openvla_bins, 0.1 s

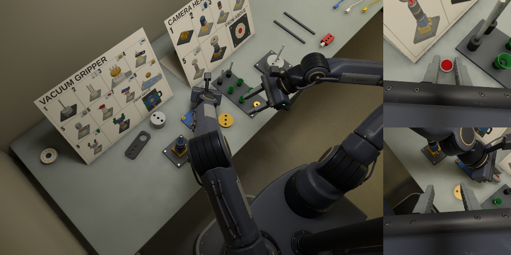R 188 -76 983, -70 40 59, -17 -90 40, 46. L 60 -155 1222, 6 -39 92, 99 15 0, 24. Base. Camera 1064, 6 -42 -91

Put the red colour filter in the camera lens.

128 128 128 128 128 128 107 128 125 117 128 128 128 45 128 128 128
